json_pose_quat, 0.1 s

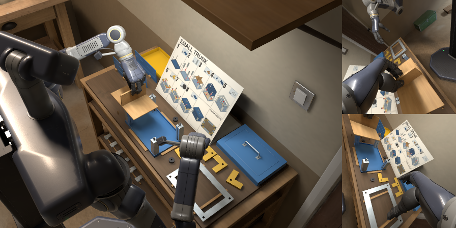R 422 -148 217, 0 0 -100, 77 64 0, 96, tips 15 -12 123, 21 106 124, 4 106 125, -13 107 122, -28 104 102. L 416 234 233, 0 -1 -100, 1 100 -1, 2, tips 15 -38 124, 24 -55 125, 6 -54 126, -10 -43 55, -22 -42 51. Base. Camera -33 -646 1222, 38 53 -76, 81 -59 0
{"right": {"position": [0.422, -0.148, 0.217], "rotation": [0.000, -0.423, -0.906, 0.001], "gripper": 0.096, "thumb": [0.015, -0.012, 0.123], "index": [0.021, 0.106, 0.124], "middle": [0.004, 0.106, 0.125], "ring": [-0.013, 0.107, 0.122], "little": [-0.028, 0.104, 0.102]}, "left": {"position": [0.416, 0.234, 0.233], "rotation": [0.001, 0.006, 1.000, -0.006], "gripper": 0.002, "thumb": [0.015, -0.038, 0.124], "index": [0.024, -0.055, 0.125], "middle": [0.006, -0.054, 0.126], "ring": [-0.010, -0.043, 0.055], "little": [-0.022, -0.042, 0.051]}, "base": [0.000, 0.000, 0.000]}

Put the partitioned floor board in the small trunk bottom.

{"left": {"position": [0.438, 0.188, 0.229], "rotation": [0.003, 0.008, 1.000, -0.009], "gripper": 0.000, "thumb": [0.016, -0.047, 0.121], "index": [0.023, -0.050, 0.124], "middle": [0.006, -0.049, 0.124], "ring": [-0.011, -0.044, 0.055]}}
